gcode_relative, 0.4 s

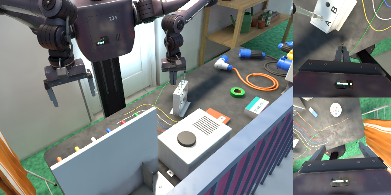R 508 -220 265, 0 0 -100, 0 -100 0, 110. L 346 235 77, 4 -2 -100, -34 -94 0, 4. Base. Camera 1129 -203 705, -73 27 -63, 39 92 -6

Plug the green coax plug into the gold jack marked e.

T1 G91 G1 X0.4 Y-0.5 Z-0.3
T2 G91 G1 X2.7 Y-77.9 Z17.0 A-0.1 B-0.2 C3.1 S0.4
